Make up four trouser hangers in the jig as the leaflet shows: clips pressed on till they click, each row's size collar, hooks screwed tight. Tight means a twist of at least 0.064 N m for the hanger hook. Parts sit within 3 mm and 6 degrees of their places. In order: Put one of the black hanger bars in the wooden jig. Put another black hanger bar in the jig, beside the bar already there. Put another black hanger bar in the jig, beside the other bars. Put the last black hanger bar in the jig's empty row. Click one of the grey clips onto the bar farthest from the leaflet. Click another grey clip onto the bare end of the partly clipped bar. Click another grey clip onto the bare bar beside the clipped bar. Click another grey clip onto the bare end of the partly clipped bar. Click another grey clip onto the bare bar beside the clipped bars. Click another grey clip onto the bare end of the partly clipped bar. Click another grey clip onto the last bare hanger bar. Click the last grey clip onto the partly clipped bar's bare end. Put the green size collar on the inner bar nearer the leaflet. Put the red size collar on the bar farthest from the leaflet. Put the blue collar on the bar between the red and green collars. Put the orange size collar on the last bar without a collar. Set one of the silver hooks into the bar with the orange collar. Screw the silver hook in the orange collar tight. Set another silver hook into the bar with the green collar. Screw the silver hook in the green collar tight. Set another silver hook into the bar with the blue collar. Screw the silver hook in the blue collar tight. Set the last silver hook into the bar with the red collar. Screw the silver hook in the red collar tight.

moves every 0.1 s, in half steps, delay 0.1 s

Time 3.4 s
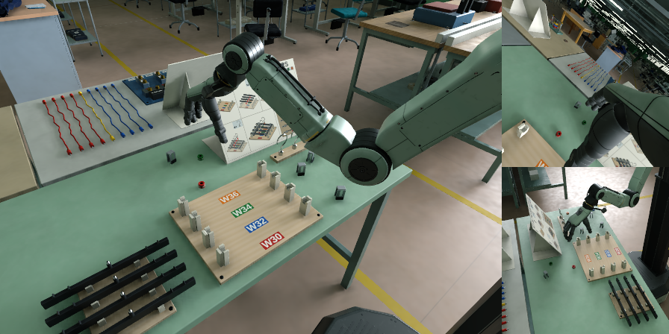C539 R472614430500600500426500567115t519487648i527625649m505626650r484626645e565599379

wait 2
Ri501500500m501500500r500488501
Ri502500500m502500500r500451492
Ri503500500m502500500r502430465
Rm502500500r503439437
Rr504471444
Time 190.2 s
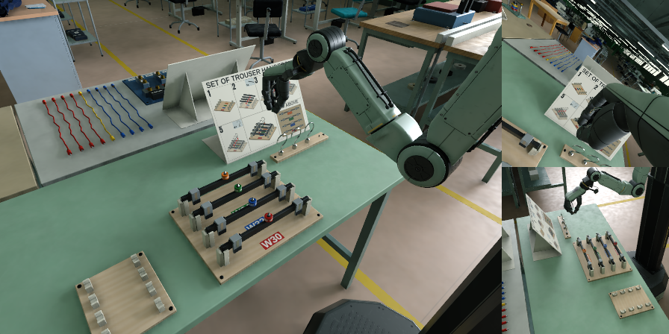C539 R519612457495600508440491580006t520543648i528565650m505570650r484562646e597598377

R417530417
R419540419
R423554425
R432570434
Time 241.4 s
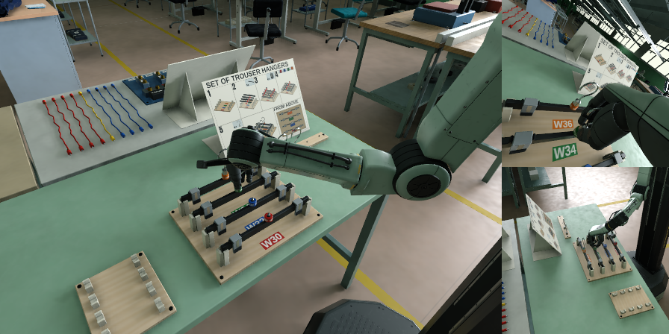C539 R494648414499600509496491600006t517542648i527567650m505567650r484562645e586597367

hold
Rt502507498i500495499m500497499
Rt500501500i500499500m500499500
R500498500t499500500i500501500m500501500r500501500
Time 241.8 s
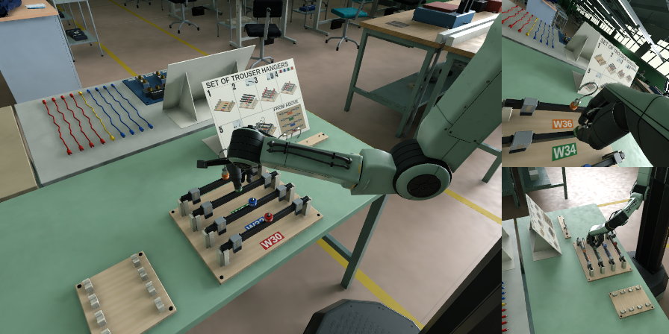C539 R494648414500600509496491600007t518542649i527568650m505567650r484562645e585597367

Rt500499500
R500498500i500501499m500501499r500502500
R500496500t500499500m500501500r500502500
R500486500t500496500i500504500m500505500r500505500
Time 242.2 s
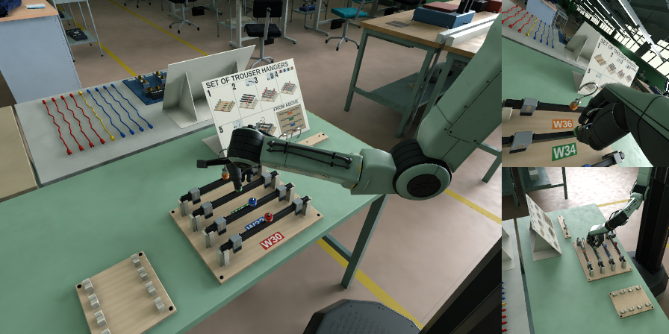C539 R494648414499600509496491600010t517540649i528569650m505569650r484563645e585597367

R500462500t501492499i500509500m500509499r500509500
R500452500m500509499r500512500
R500470500t502497500m500505500
Rr500507500
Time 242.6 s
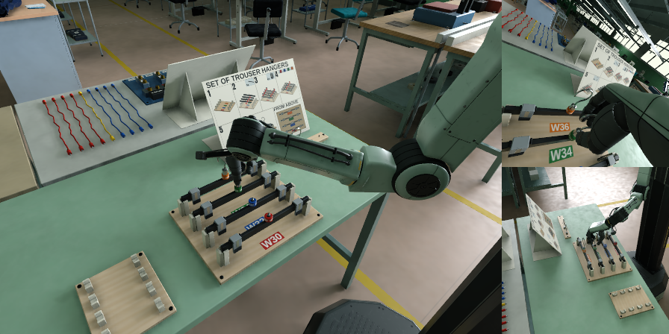C539 R494640414499600509496491600026t518533648i528578649m505578649r484574645e585596367

Rt501502501
hold
R500488500498492502500t500504500i500499500m500498500r500497500
R500456500496474506500t500506500i500497500m500495500r500495500
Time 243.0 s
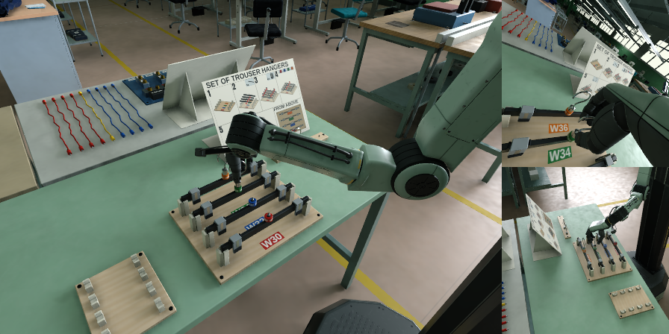C539 R494640414499600509496491600026t519534649i528579650m505578650r484579645e585596367

R500434500494462508500
R500436500496468508500i500497500m500496500
R498456500498470504500t500501500i500499501m501500500r500499500
R496482500498454496500t500504499i499499500m500499500
